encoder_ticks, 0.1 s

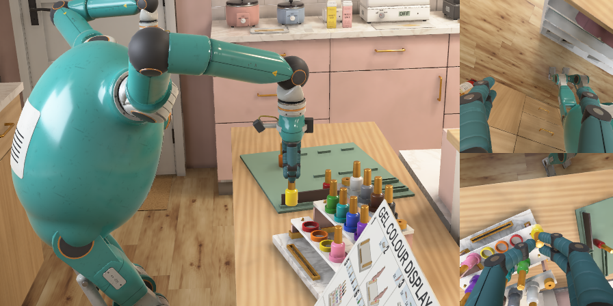R joints 77 138 -70 116 122 -71 -65, 291 -524 169, 3 7 -100, 47 88 7, 3, tips 0 -9 145, 12 11 146, -12 11 146. L joints 121 125 -75 143 -60 95 -44, 265 350 218, 0 0 -100, 0 -100 0, 126, tips 0 75 145, 12 -74 147, -12 -74 147. Torso joints 415. Base. Camera -411 -1786 750, 38 86 -34, 91 -42 -4
2923,3614,1246,3367,3431,1238,1312,3,0,-9,145,12,11,146,-12,11,146,3425,3467,1196,3671,1360,3133,1548,126,0,75,145,12,-74,147,-12,-74,147,415,0,0,2048

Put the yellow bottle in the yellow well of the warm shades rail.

2936,3619,1183,3252,3441,1214,1237,0,0,-1,141,12,5,144,-12,5,144,3424,3467,1196,3671,1360,3133,1548,126,0,75,145,12,-74,147,-12,-74,147,415,0,0,2048
